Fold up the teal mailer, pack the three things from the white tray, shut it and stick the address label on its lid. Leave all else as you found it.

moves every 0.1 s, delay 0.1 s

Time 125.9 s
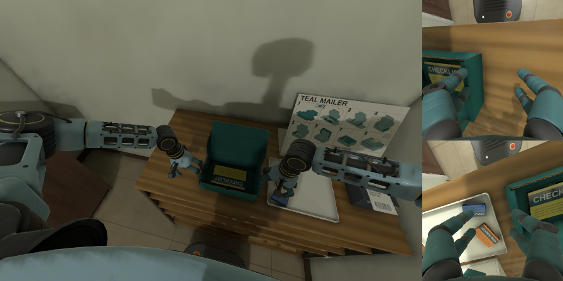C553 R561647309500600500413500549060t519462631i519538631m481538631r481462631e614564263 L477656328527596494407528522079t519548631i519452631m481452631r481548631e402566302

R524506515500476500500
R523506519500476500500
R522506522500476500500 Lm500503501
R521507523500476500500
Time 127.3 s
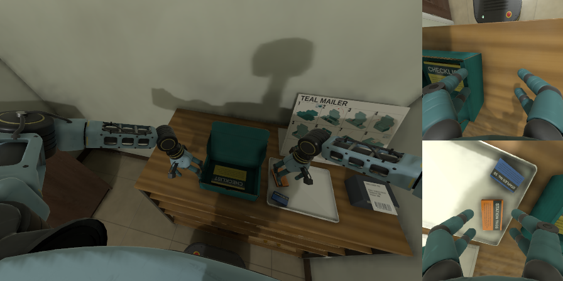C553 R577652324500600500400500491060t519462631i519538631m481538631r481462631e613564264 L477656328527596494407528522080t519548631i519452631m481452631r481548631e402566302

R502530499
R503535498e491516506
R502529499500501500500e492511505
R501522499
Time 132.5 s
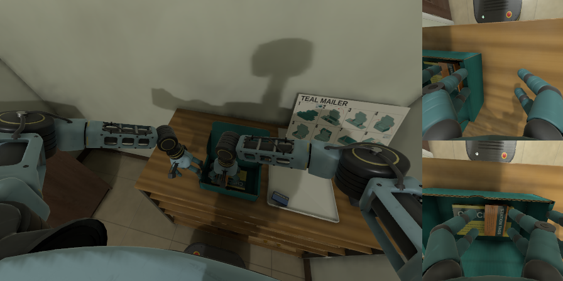C553 R514651320500600501401500513049t519468631i519533631m481533631r481468631e578571286 L477656328527596494407528522080t519548631i519452631m481452631r481548631e402566302

R533486483499477500500t500504500i500494499m500494499r500506499 Lm500504501
R537493485499477500500t500501500i500499500m500499500r500501500
R540498487499477500500i500501500m500501500r500499500
R542501488499476499500r500498501 Li500506502
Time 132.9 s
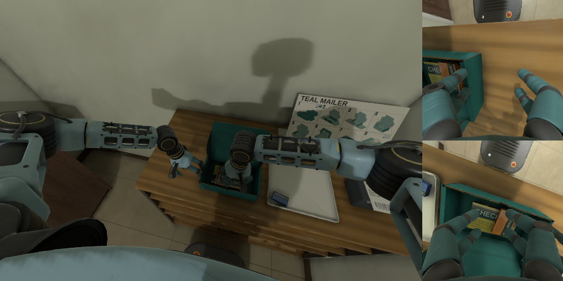C553 R524645314500600501401500487040t519471631i519528631m481528631r481472630e590566283 L477656328527596494407528522080t519548631i519452631m481452631r481548631e402566302

R543502488499476499500
R543502488500476499500e531489479
R543502489500477500500e529489478
R543502489500477500500
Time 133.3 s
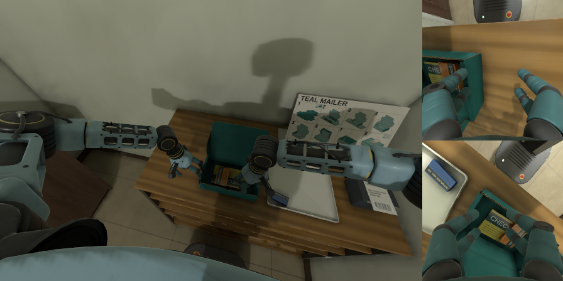C553 R538646310500600500409500459043t519470631i519530631m481530631r481470631e601564276 L477656328527596494407528522080t519548631i519452631m481452631r481548631e402566302

R543502489499477500500 Lm500504501
R541503490499477499500
R541505491499477499500 Li500505500
R540508493500477499500
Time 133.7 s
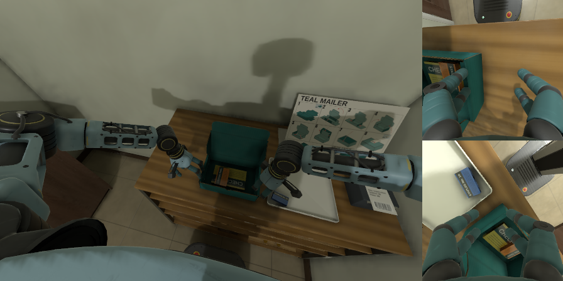C553 R553647307499600500423500436043t519470631i519530631m481530631r481470631e611561268 L477656328527596494407528522080t519548631i519452632m481452631r481548631e402566302

R540513496500477500500
R538517498500478500500
R527513500500484500500
R514507500
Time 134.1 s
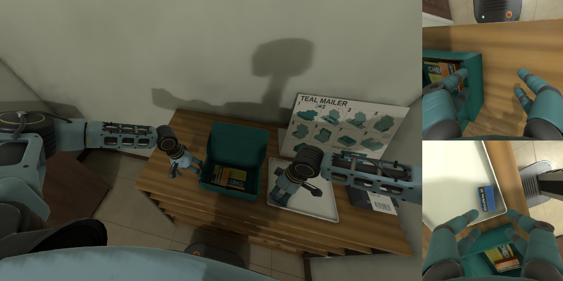C553 R566651306499600500444500417043t519470631i519530631m481530631r481470631e617560260 L477656328527596494407528522079t519548631i519452631m481452631r481548631e402566302

hold
hold
Li500504501
hold
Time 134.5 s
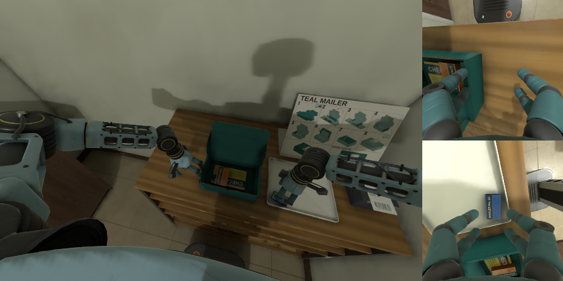C553 R570652306499600500450500413043t519470631i519530631m481530631r481470631e618561258 L477656328527596494407528522079t519548631i519452631m481452631r481548631e402566302

hold
Lm500503501
R499500500
hold
Lm500503500
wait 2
R500517501500499500500e495505507
R500534502e490513512
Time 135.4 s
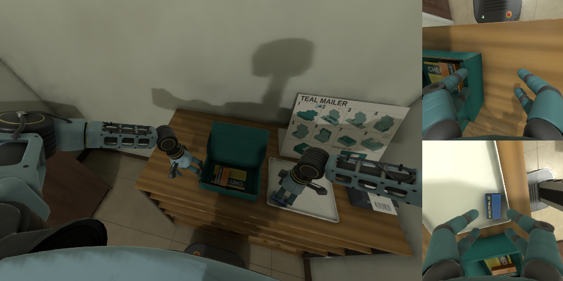C553 R570653306500600500450500413043t519470631i519530631m481530631r481470631e617561258 L477656328527596494407528522080t519548631i519452631m481452631r481548631e402566302

R501539503
R501531503
R502521503
R501515502t500505500i500495500m500495500r500506499
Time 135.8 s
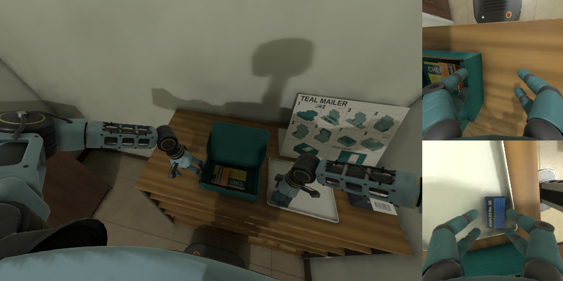C553 R570664307499600499451499413043t519470631i519530631m481530631r481470631e614565262 L477656328527596494407528522080t519548631i519452631m481452631r481548631e402566302

R501509500t500511501i500492501m500492501r500512500
R499505498t500511500i500501500m500501500r500512500
Rt500502499i500496499m500496499r500504499
Rt500503498i500488497m500489497r500507497
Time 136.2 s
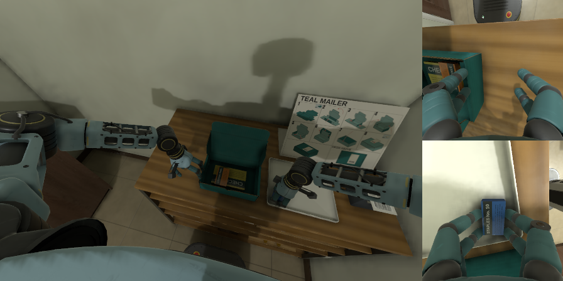C553 R570668307499600500451500413033t519478632i519527631m481527631r481477631e613567263 L477656328527596494407528522080t519548631i519452631m481452631r481548631e402566302

Rt500506497i500480494m500480494r500512495
R500500499t500508497r500514495
Ri500484495m500484495r500515495 Li500504500
R500496499i500485496m500485496
R500477498
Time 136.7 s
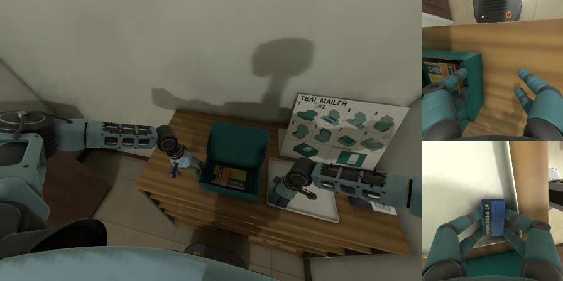C553 R570668307499600500451500413031t519477630i519524630m481524630r481477631e613567263 L477656328527596494407528522080t519548631i519452631m481452631r481548631e402566302

R499456497 Li500504501
R497444492500499500500
R493445486500498500500e513475485
R486459473499495500500e510480487 Lm500503501
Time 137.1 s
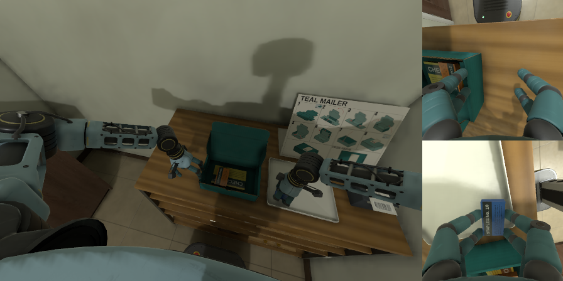C553 R570656306500600501451500413031t519477630i519524630m481524630r481477631e617562259 L477656328527596494407528522080t519548631i519452631m481452631r481548631e402566302

R477474464499493500500e506489491
R465487467499492500500
R455494478499491500500
R445497494499490500500
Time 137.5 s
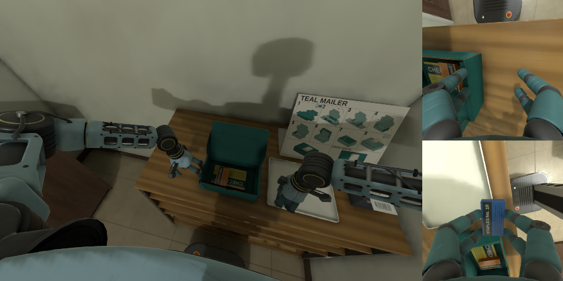C553 R563645296500600501457501410031t519477630i519524630m481524630r481477631e619557256 L477656328527596494407528522080t519548631i519452631m481452631r481548631e402566302

R439499506499489500500
R436500513500490500500
R438500517500490500500e454506546
R448501524500492501500
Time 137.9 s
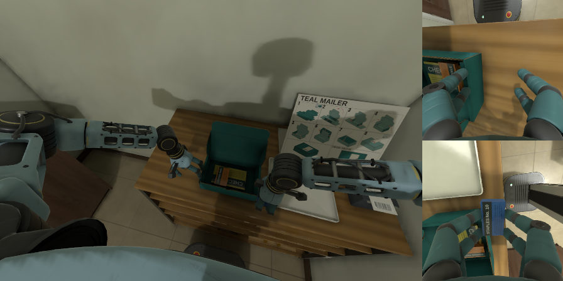C553 R544645296500600500468500405031t519477630i519524630m481524630r481477631e609560270 L477656328527596494407528522080t519548631i519452631m481452631r481548631e402566302

R461502533500493501500
R478504545
R492507554
R501513553 Li500505501
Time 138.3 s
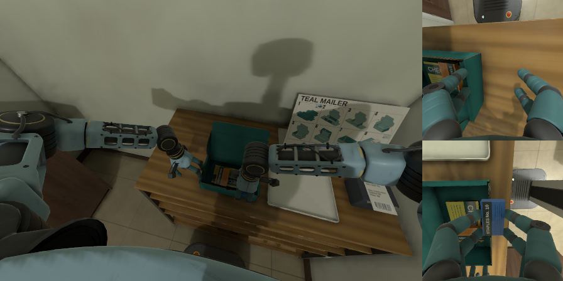C553 R529646306500600499476499403031t519477630i519524630m481524630r481477631e595562281 L477656328527596494407528522080t519548631i519451631m481452631r481548631e402566302

R505520545
R505531529
R504540514
R503540504
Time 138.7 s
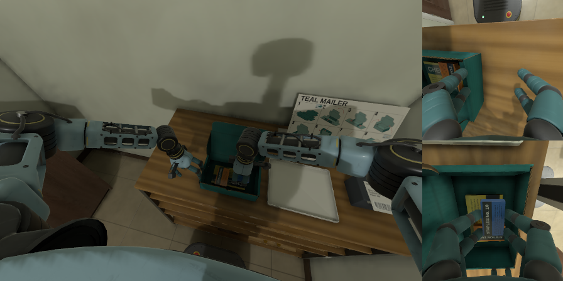C553 R528652322500600499477499403031t519477630i519524630m481524630r481477631e587567284 L477656328527596494407528522080t519548631i519451631m481452631r481548631e402566302

R502534500t500506499i500488497m500488497r500512497
R503521499t500502500i500496499m500496499r500504499
R502510499t500499500i500501500m500501500r500499500
Rt500497500i500503500m500503500r500497500 Li500506501
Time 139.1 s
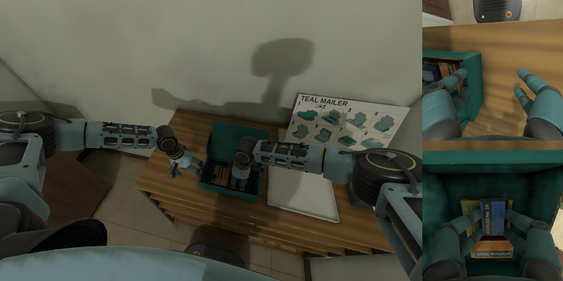C553 R529664323500600499477499403032t519477630i519524631m481524631r481477631e584574284 L477656328527596494407528522080t519548631i519451631m481451631r481548631e402566302

Rt500496500i500504500m500504500r500496500
R501500500 Lm500504501
Rr500497500
Rt500498500r500497500 Lm500504500
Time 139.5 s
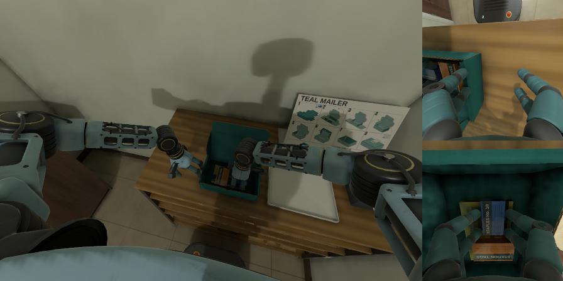C553 R529665323500600500477500403039t519473630i519528631m481528631r481473631e584574283 L477656328527596494407528522080t519548631i519451631m481452631r481548631e402566302

Ri500501500m500501500
Rt500498500
hold
hold
Lm500504501
hold
Lm500505501
R501500499
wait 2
Li500506500
hold
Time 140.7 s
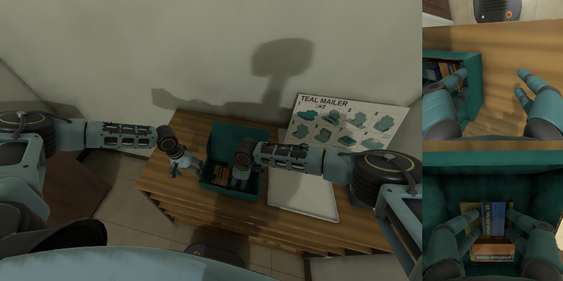C553 R529665323500600500477500403043t519470630i519529631m481529631r481470631e584574283 L477656328527596494407528522080t519548631i519452631m481452631r481548631e402566302

R500496499e500495502
R499478500501500500500e505485503 L500505499
R497458500502500500500t500504500i500496500m500496500r500505500e509475504 L499507499i500506501
R492444501505500499500 L499509499
R485441502509500497500t500501500i500499500m500499500r500501500 L499510499
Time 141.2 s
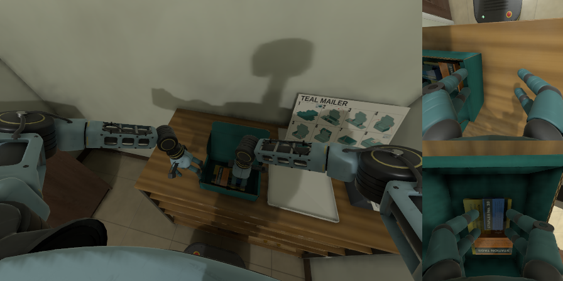C553 R529659323500600501477501403042t519471630i519529631m481529631r481471631e586570284 L477656328528596494407528522080t519548631i519452631m481452631r481548631e402566302

R478441504512500496500t500506499i500490498m500490498r500510498 L500510499
R475441505514500496500t500501500i500498500m500499500r500501500
R474441506515500496500t500507499i500489498m500489498r500511497 Li500508502
R475442507515500496500t500499501i500503501m500503501r500497501
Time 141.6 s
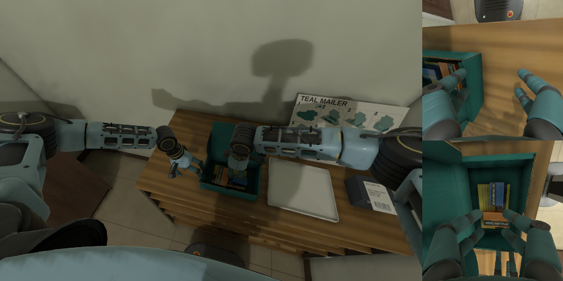C553 R523639325503599514477514404030t519476630i519522630m481522630r481478630e586559287 L478657328529595494407530522081t519548631i519450630m481451631r481548631e402567302

R477443510515500496500m500503501e482467507 Li500509502m500507502
R479445515515500496500
R484447523515500496500 Li500510502m500508502
R488450529514500497500
